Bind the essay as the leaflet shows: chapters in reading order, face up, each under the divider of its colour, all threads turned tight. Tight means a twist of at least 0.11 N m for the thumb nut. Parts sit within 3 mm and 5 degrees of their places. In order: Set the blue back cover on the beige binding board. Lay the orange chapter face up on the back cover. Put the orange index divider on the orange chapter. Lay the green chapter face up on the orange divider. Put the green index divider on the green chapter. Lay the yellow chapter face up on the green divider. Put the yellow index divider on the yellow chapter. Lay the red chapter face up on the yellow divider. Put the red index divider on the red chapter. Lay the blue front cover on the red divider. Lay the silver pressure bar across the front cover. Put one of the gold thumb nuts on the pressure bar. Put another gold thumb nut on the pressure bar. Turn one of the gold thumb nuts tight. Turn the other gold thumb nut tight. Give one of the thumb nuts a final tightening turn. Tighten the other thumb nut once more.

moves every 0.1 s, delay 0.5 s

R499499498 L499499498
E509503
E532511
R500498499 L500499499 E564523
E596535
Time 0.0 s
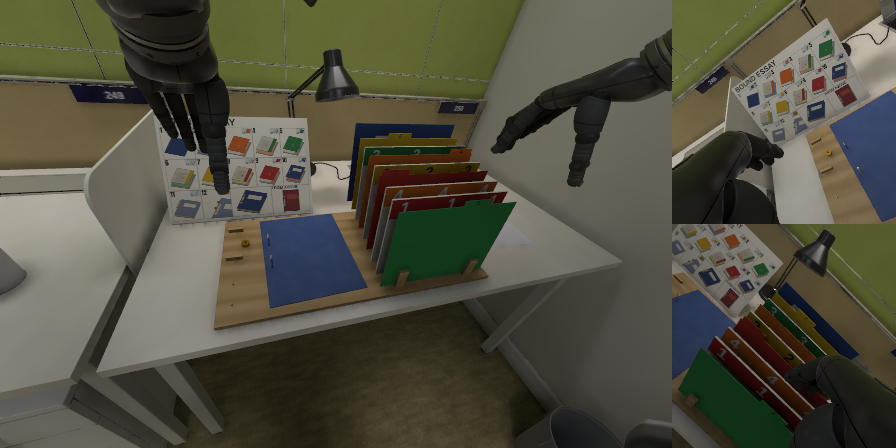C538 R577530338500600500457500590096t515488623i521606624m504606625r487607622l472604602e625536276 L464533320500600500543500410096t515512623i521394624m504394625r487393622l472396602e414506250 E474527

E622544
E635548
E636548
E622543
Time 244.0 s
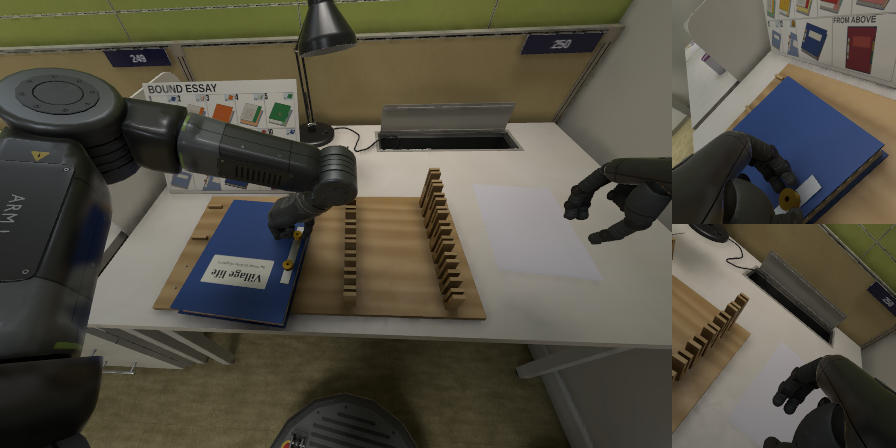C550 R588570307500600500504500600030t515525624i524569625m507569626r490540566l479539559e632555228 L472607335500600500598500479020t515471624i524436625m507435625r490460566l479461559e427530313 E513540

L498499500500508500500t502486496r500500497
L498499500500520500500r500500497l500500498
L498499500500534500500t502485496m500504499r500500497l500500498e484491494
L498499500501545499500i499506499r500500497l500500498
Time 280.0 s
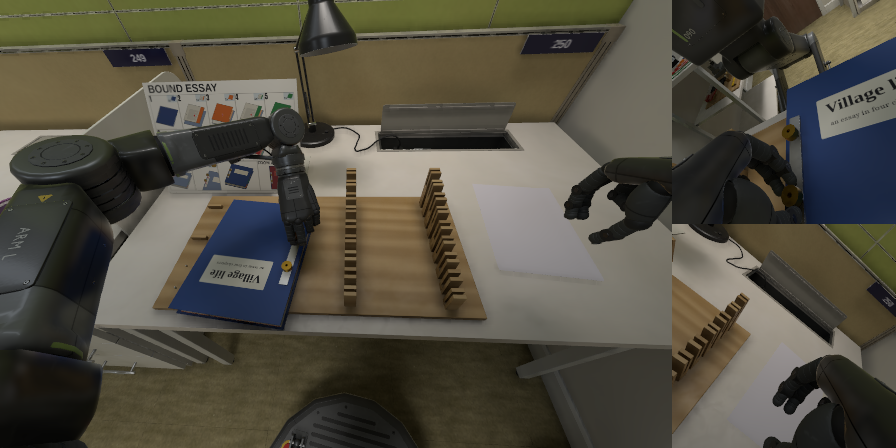C550 R588570307500600500504500600030t515525624i524569625m507569626r490540566l479539559e632555228 L472607335500600499477501597018t514469625i524435625m506437626r490460562l478460556e413548311 E513540

Lr500500502
hold
hold
L499500500501488500500
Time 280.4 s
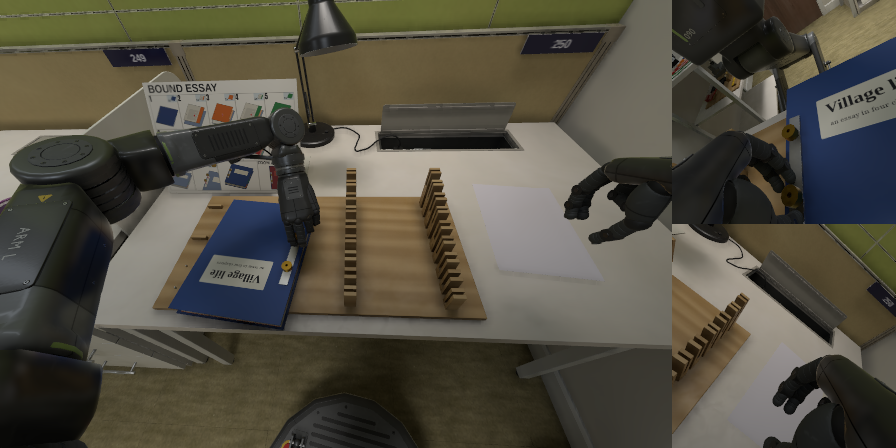C550 R588570307500600500504500600030t515525624i524569625m507569626r490540566l479539559e632555228 L472607335500600499477501597026t515474625i524433625m506432626r490460565l478460559e413548311 E513540

L499500500501475500500
L498499499500461500500e470500486
L498499499500451500500
L499499499500447500500e459496475
L499499499500446499500
L499498500501447499500
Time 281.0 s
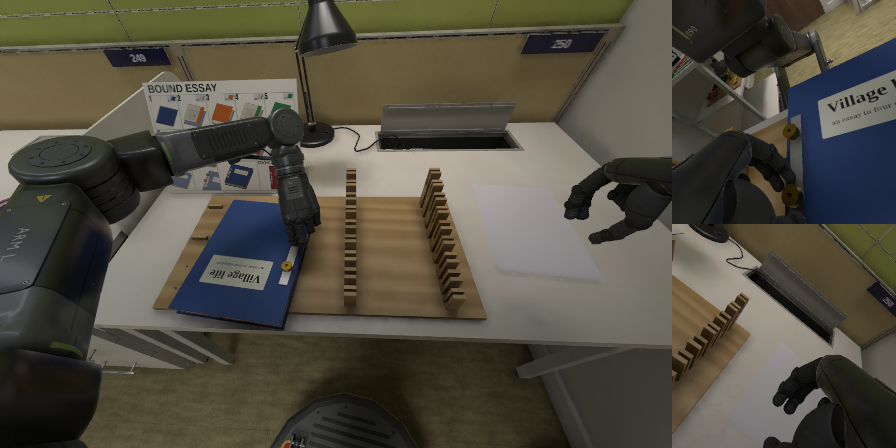C550 R588570307500600500504500600030t515525624i524569625m507569626r490540566l479539559e632555228 L472608335500600500460500592026t515474625i524433625m506432626r490460566l479460559e409548309 E513540

L500498499501448500500e471486474
L501498499500455500500
L500498499500463499500e489486487
L500499499501467499500
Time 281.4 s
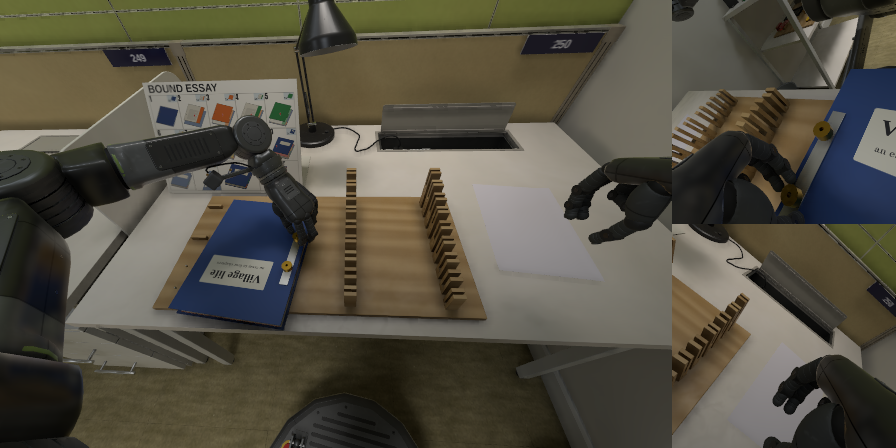C550 R588569307500600500504500600030t515525624i524569625m507569626r490540566l479539559e633555228 L472608335499600500413499549026t515474625i524433625m506432626r490460566l479460559e393547300 E513540

L500499498501468500500
L500499498500467500500e497505497
L500499500500467500500m500501499e497517500
L500500500500464500500t500499500i500501500m500501499e502522505
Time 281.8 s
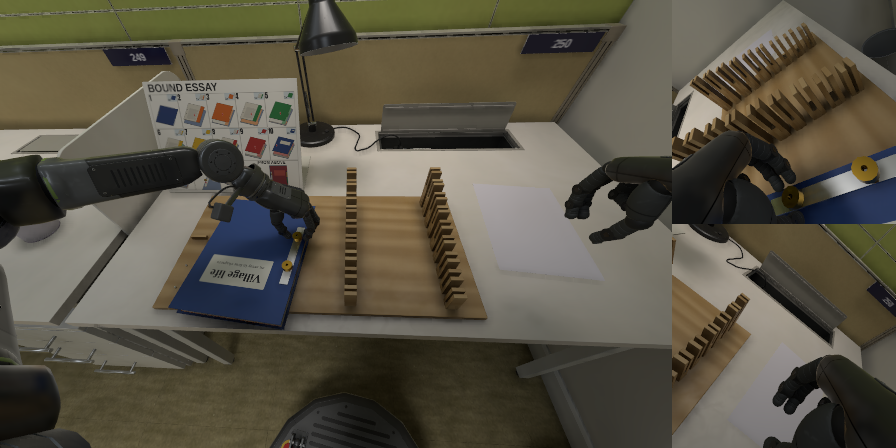C550 R588569307500600500504500600030t515525624i524569625m507569626r490540566l479539559e633555228 L472607335499600499402499480026t515474625i524433625m506432626r490460566l479460559e384541291 E513540

L500499500500458500500t500494499i499503500m500503499e508525511
L500498500501455500500t501488497i499505499m500505499r500500497l500500498
L501498500501462500500t504479494i499509497m500510497
L501498500501474500500t504475491i499511496m500511496r500500497l501500497
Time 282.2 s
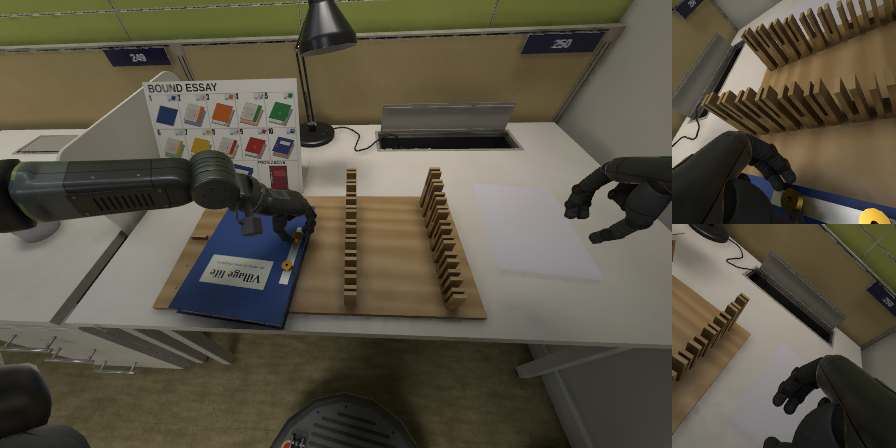C550 R588570308500600500504500600030t515525624i524569625m507569626r490540566l479539559e633555229 L472608335499600499422499437026t515474625i524433625m506432626r490460566l479460559e382543290 E513540

L501498501501487500500m500507497r500500497l501499498
L501498500500495500500t505478492i498511497m500506498l501499498
Lr500500497l500500498
Ll500500498
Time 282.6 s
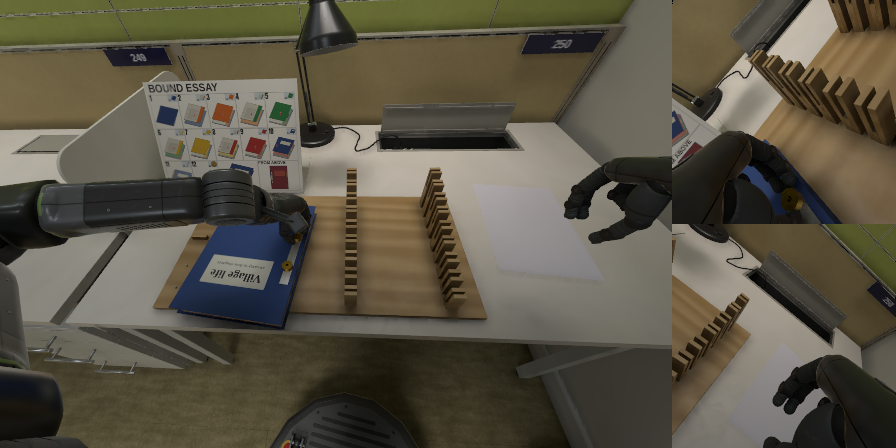C550 R588569308500600500504500600030t515525624i524569625m507569626r490540566l479539559e633555228 L472608335500600499472499404019t513471624i523437625m506436624r490460564l478460558e388550296 E513540

L501498500500503501500t506476491i498512496m499507497r500499497l500500498
L501498500500513501500t507475490m499508497l500499498
L501499500499525500500t507473489i498515495m499510496r500499498l500499498
L500499500499537500500
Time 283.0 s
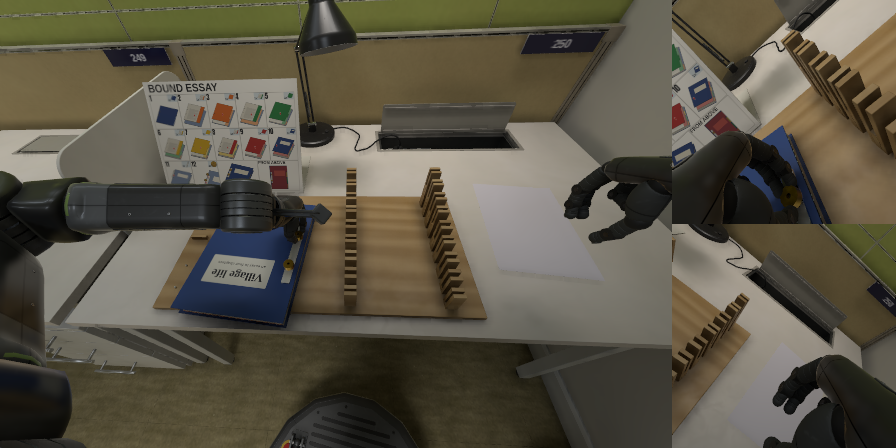C550 R588569308500600500504500600030t515525624i524569625m507569626r490540566l479539559e633555228 L472608335501600500490500401013t512467623i524438624m506440623r490460561l479460555e390550298 E513540

L501499499500545500500t506472489m500508497r499499499l500499499e481494481
L502498499500544499500
L501498499500540499500t504477491m501503498r499499499
L501499499500538499500t502482493i497514495m501500500r500499499l500500499
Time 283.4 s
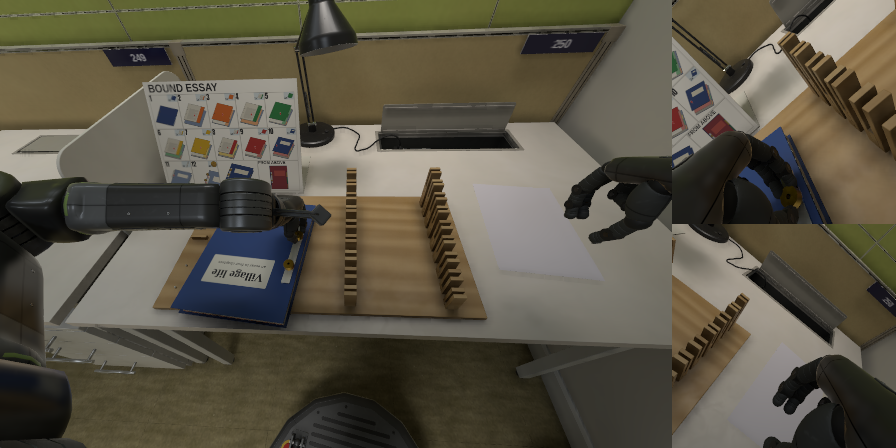C550 R588569308500600500504500600030t515525624i524569625m507569626r490540566l479539559e633555228 L472608335499600500478500403012t512467623i524438625m505441623r490459558l479459552e387550295 E513540

L501499498500538499500t501479492i497516494m500501500
L501498498500538500500t500476490i497518493m500502499
L501499498500541500500t499475490i498519493m500503499e512514513
L500499498500546500500t499474489i498522492m500504498
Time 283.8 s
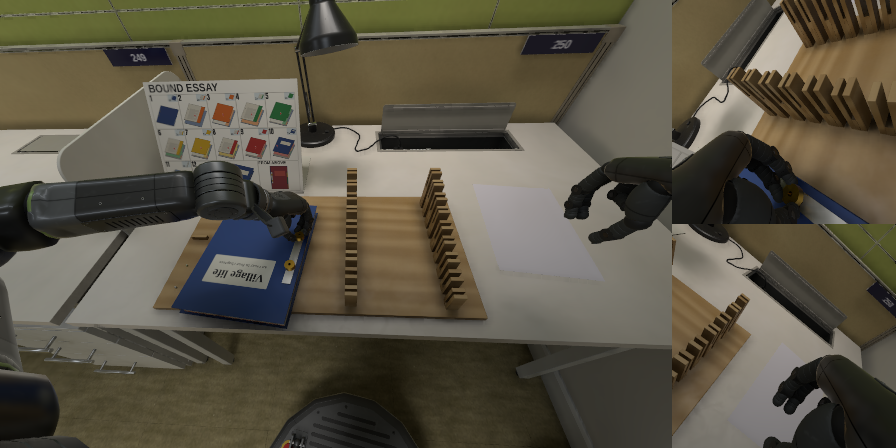C550 R588569308500600500504500600030t515525624i524569625m507569626r490540566l479539559e633555228 L472608335499600500426499433009t515465623i524437625m505445622r490458557l478458551e382548289 E513540

L500499497500541500500t498475489
L500499497500530500500
L499499497500521500500
L499498499500495500500
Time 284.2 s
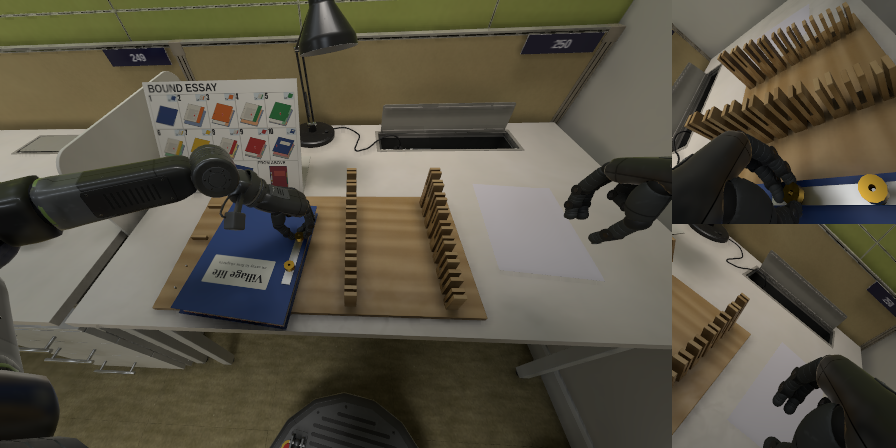C550 R588569307500600500504500600030t515525624i524569625m507569626r490540566l479539559e633555228 L472608335499600500402499482009t517464623i523435626m506445622r490457556l478458550e384551292 E513540

Lt497475489m500502499
hold
hold
hold
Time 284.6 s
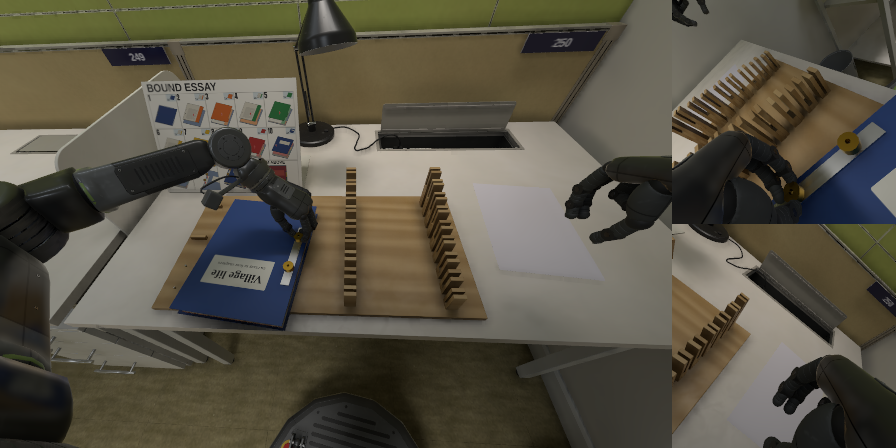C550 R588569307500600500504500600030t515525624i524569625m507569626r490540566l479539559e632555228 L472607335501600500406501533008t517464623i524435626m506446622r490457556l478458550e391555298 E513540

Lt499483494i497516495m500501500
Lt499495499i499505499m500501500
Lt500501500i500499500m500499500
Lt500501500i500499500m500498500
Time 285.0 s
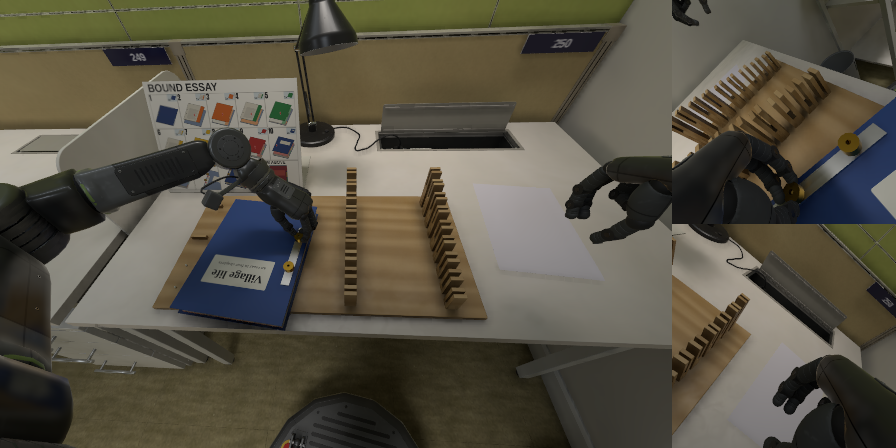C550 R588569307500600500504500600030t515525624i524569625m507569626r490540566l479539559e633555228 L472607335501600500403501525007t515463623i525435626m505447622r490457556l478458550e389554296 E513540

Lt500502500i500499500m500498500
Lt500502500i500498500m500497500
Lt500506500i499496499m500492501r500501502l500501501
Lt500506500m501488502r500501504l500501503
Lt500505500i499500499m501487503l501502506
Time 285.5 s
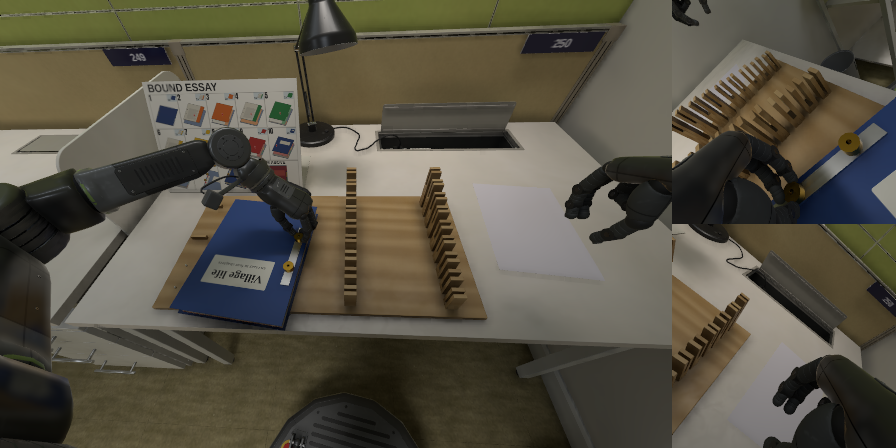C550 R588569307500600500504500600030t515525624i524569625m507569626r490540566l479539559e633555228 L472607335501600500403501525011t515465624i525433626m505446622r490457556l478458550e389554296 E513540

Lt500503501i499503500m501494502r500501506l501501504
Lm500499501
Lr500499503l500500502
Lr500500502
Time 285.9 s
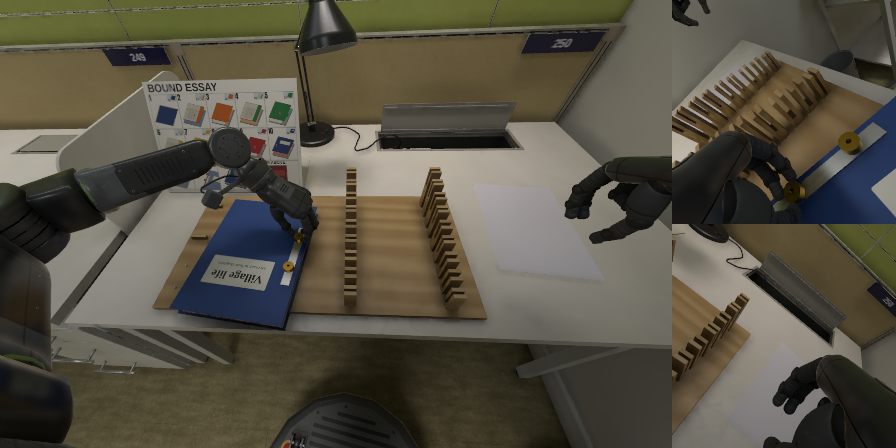C550 R588569307500600500504500600030t515525624i524569625m507569626r490540566l479539559e633555228 L472607335500600500403500525021t515470624i524430626m506438623r490458558l478459552e389554297 E513540

Lr500500502
Ll500500502
Lr500501501
Lr500501501l501500501
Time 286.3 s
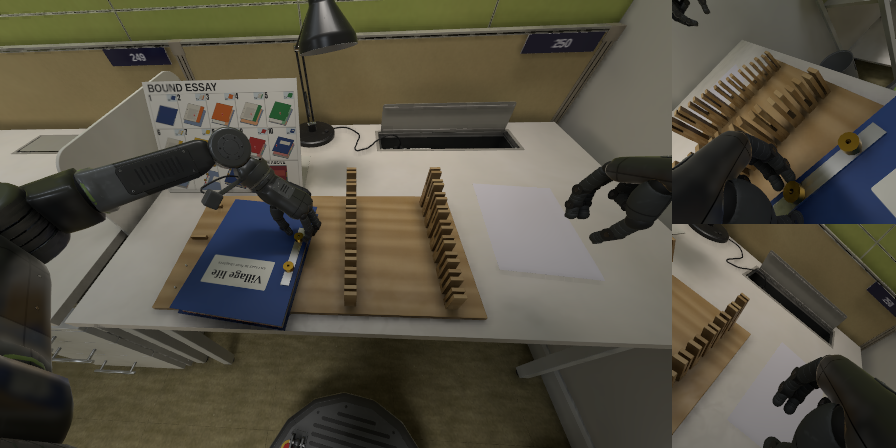C550 R588569307500600500504500600030t515525624i524569625m507569626r490540566l479539559e633555228 L472607335500600500403500526026t514473625i524432626m506432625r490459564l478460557e389554297 E513540

L500499499
Ll501501501
hold
L500499499
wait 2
L500495499t501501500i500499500m500499500
L500488499
L500488499
L499493499
hold
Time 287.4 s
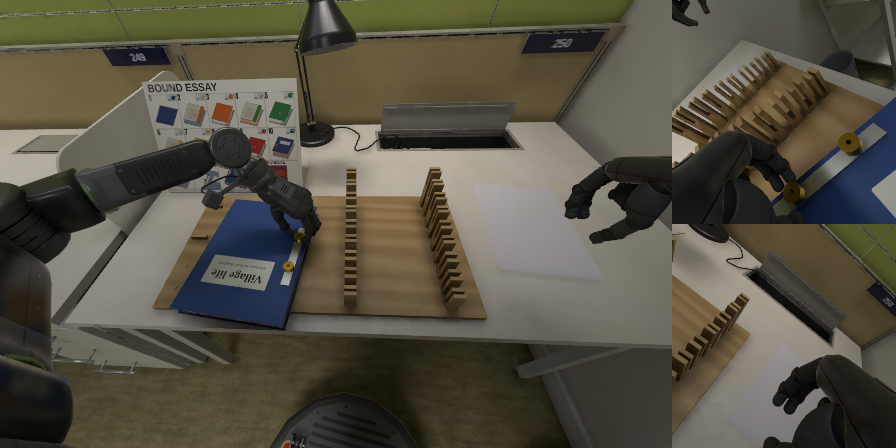C550 R588569307500600500504500600030t515525624i524569625m507569626r490540566l479539559e633555228 L472607335500600500403500526026t514473625i524432626m506432625r490460566l479461560e389554297 E513540

L500499500
hold
R499495499 L500495499501501500500e501505499
R499486498501500500500e497499504 L500486498e503513497
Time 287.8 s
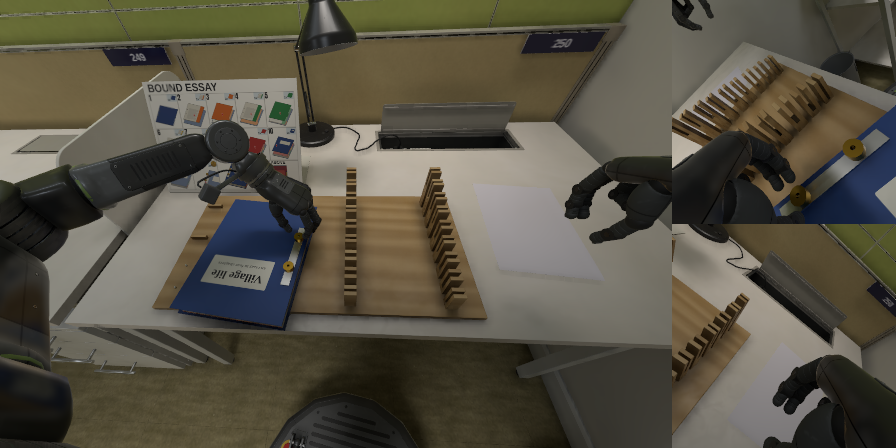C550 R588569307500600500504500600030t515525624i524569625m507569626r490540566l479539559e633555228 L472604335500600500403500526028t515474625i524431626m506432625r490460566l479461560e389553297 E513540

R499477497e494498506 L499478498501500500500e506516495
R500475498e493494507 L499475499e510513494
R500476499e493490505 L500477499e513508495
R500483500e493490503 L500483500e514507495
R500490501e494495503 L500490500499500500500e514511496
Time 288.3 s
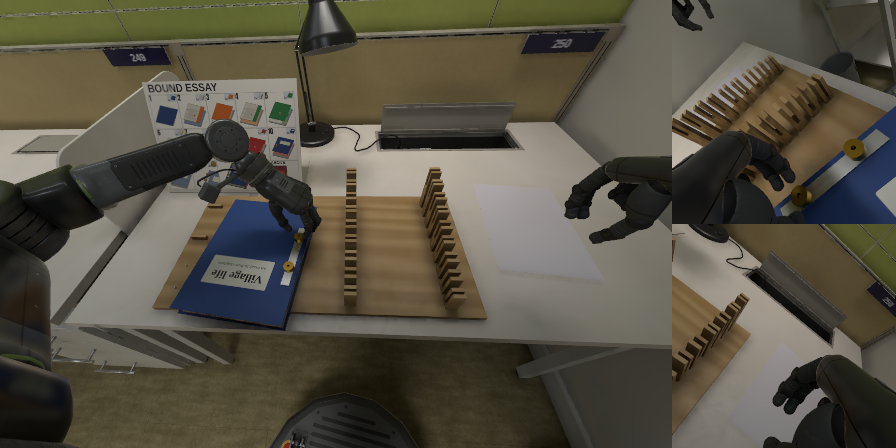C550 R588569308500600500504500600030t515525624i524569625m507569626r490540566l479539559e632555229 L472603336500600501404500526028t515474625i524431626m506432625r490460566l479461560e390557297 E513540

R500498501499500500500e496502504 L500498500e510513498
Re498504504 Le505509500
hold
hold
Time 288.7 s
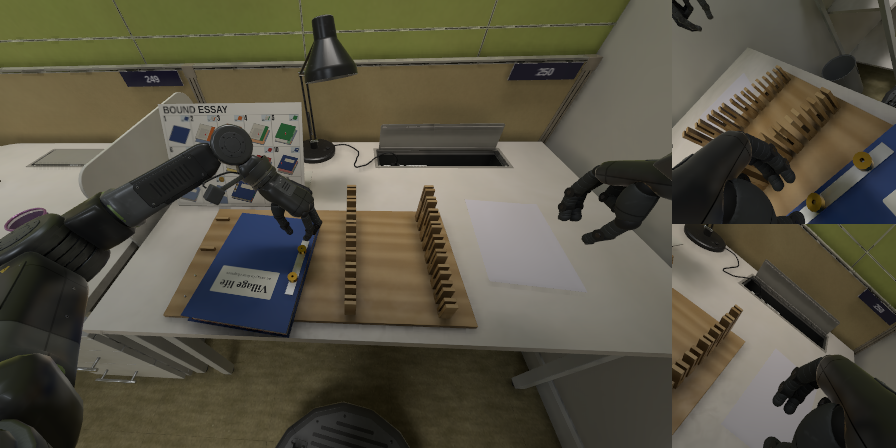C546 R589570314500600501504499600030t515525624i524569625m507569626r490540566l479539559e631564238 L474605343501600501403500526028t515474625i524431626m506432625r490460566l479461560e396573301 E513540

hold
L499500496500489500500
L499502494500477500500
L498502492500468500500
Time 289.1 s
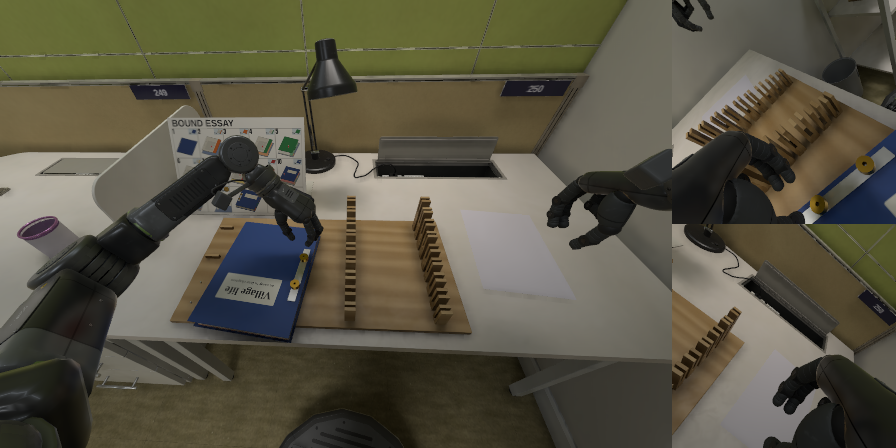C546 R590572316500600500504500600030t515525624i524569625m507569626r490540566l479539559e630567240 L474607344501600500403501526028t515474625i524431626m506432625r490460566l479461560e399579301 E513540

L498502490500461500500t500501500
L498502489500458500500
L498503489500458500500
L498503490500458499500
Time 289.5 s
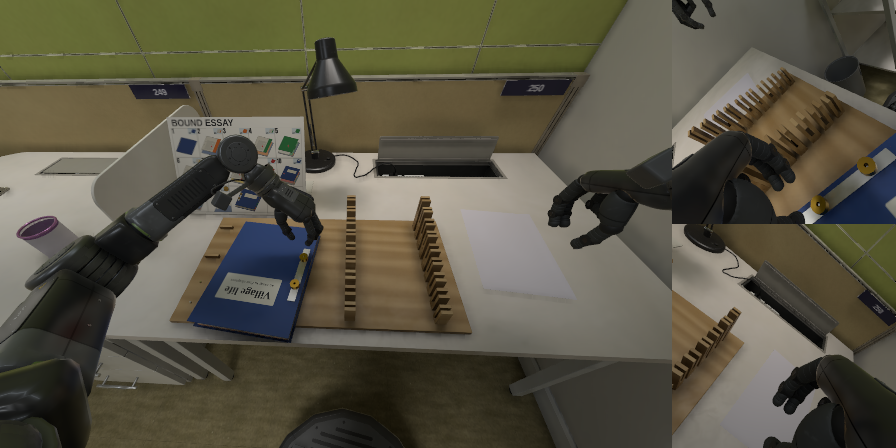C546 R590572315500600500504500600030t515525624i524569625m507569626r490540566l479539559e630566239 L474607343500600500401500510028t515474625i524431626m506432625r490460566l479461560e395579298 E513540

L499503489500457499500
L499503490500457500500
L499503490500457500500
L498503490500457500500
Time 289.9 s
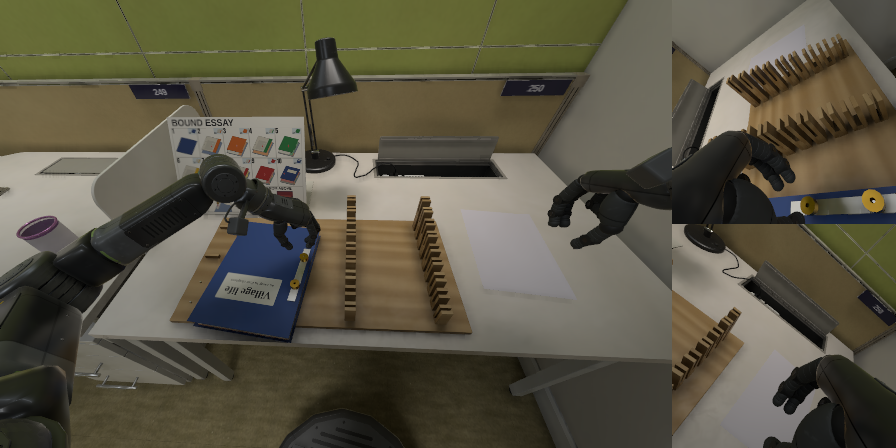C546 R590572315500600500504500600030t515525624i524569625m507569626r490540566l479539559e630566240 L473609339499600500409499459028t515475625i524431626m506432625r490460566l479461560e386578291 E513540

L498503490500457500500
L499504490500457501500
L499504490499458501500e535502526
L500503491499465501500e521465533
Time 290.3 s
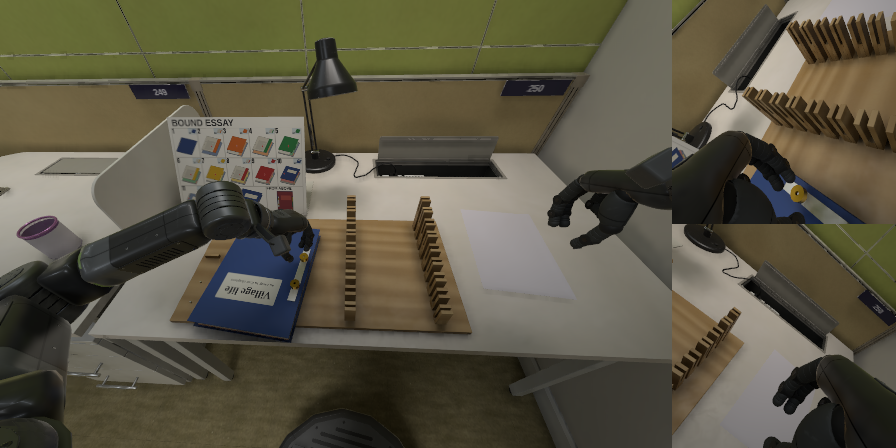C546 R590572316500600500504500600030t515525624i524569625m507569626r490540566l479539559e630566240 L473610335500600500450500413029t515475625i524431626m506432625r490460566l479461560e388582291 E513540

L499501493499471501500e513442534
L497501495499474501500e514441529
L497502494499472501500e520446525
L497502492499465500500e529448523
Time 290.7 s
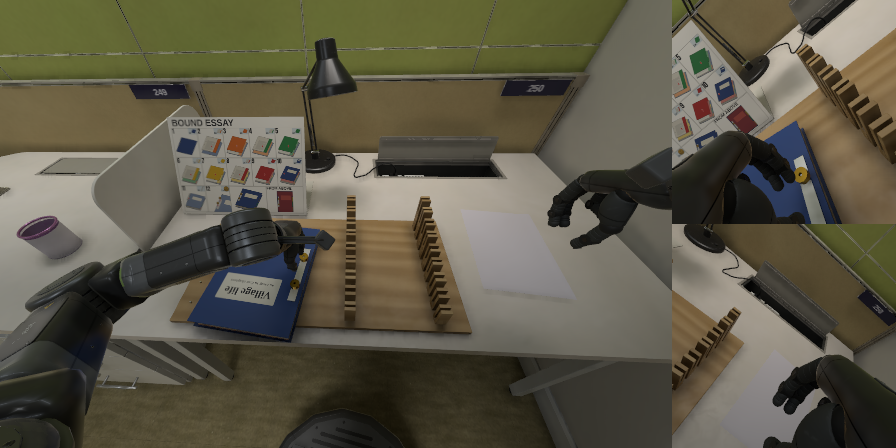C546 R590572316500600500504500600030t515525624i524569625m507569626r490540566l479539559e630566240 L472612330501600500518500402029t515475625i524431626m506432625r490460566l479461560e401588298 E513540

L497502491500460500500e531458518
L497503491500461501500e528475512
L498505492499468500500e522483508
L499507494499478500500e515488505
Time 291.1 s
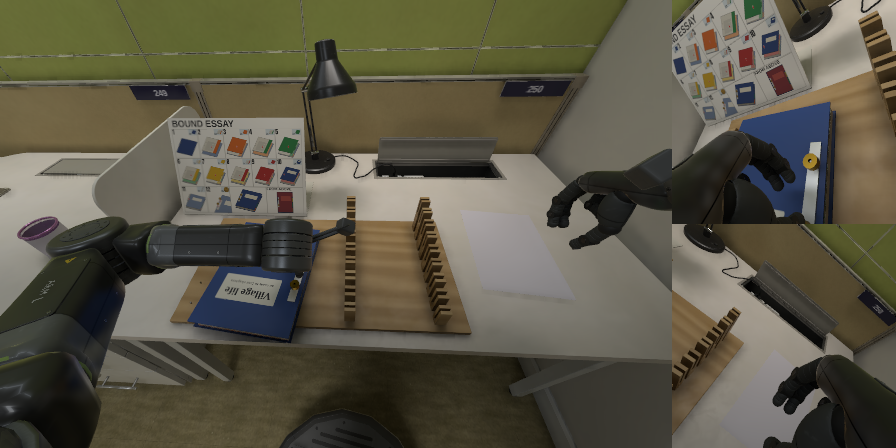C546 R590572316500600500504500600030t515525624i524569625m507569626r490540566l479539559e630567240 L472614328500600500551500414029t515475625i524431626m506432625r490460566l479461560e408565311 E513540

L499506496500487500500e509493503
Le504496501
hold
hold
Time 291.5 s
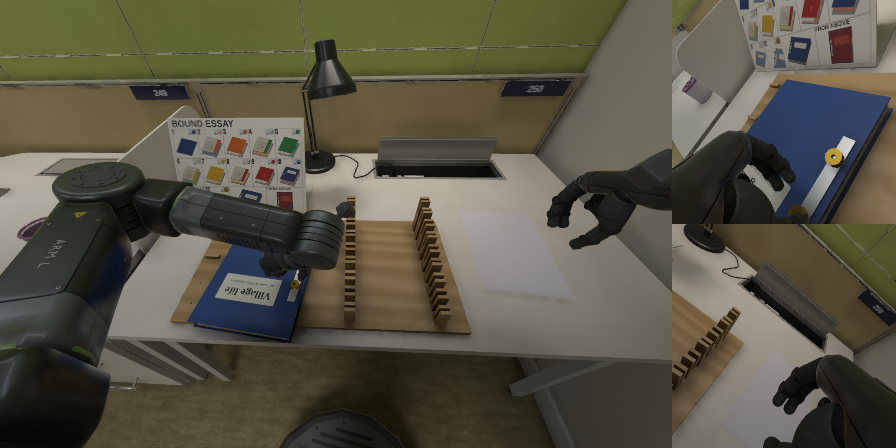C546 R590572316500600500504500600030t515525624i524569625m507569626r490540566l479539559e630567240 L471616325500600501591500458029t515475625i524431626m506432625r490460566l479461560e419552317 E513540

hold
L499502498
L500504497t500499500e503497501
L500505497e505494501
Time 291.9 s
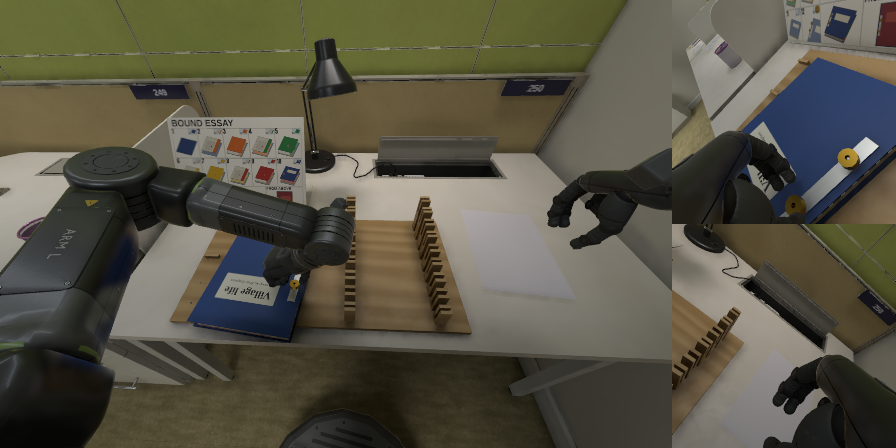C546 R590572316500600500504500600030t515525624i524569625m507569626r490540566l479539559e630566240 L471618323500600501595500469029t515475625i524431626m506432625r490460566l479461560e421550317 E513540

L500505497i500501500m500501500e505494501
R499499499 L500506498e504495501
L499505499e504496501
L499502500e502497500
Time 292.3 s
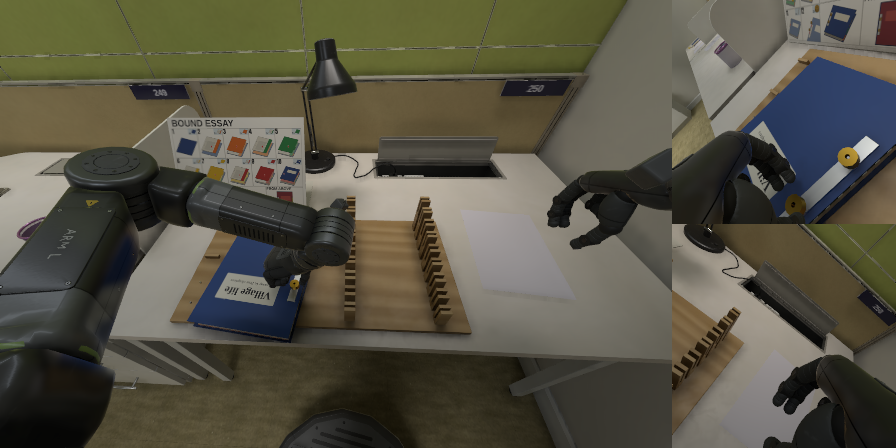C546 R590572316500600500504500600030t515525624i524569625m507569626r490540566l479539559e630566240 L471619323500600500595500468028t515475625i524431626m506432625r490460566l479461560e422550318 E513540

hold
hold
Lt500496500i500503500m500502500
Lt500494500i500506500m500505500
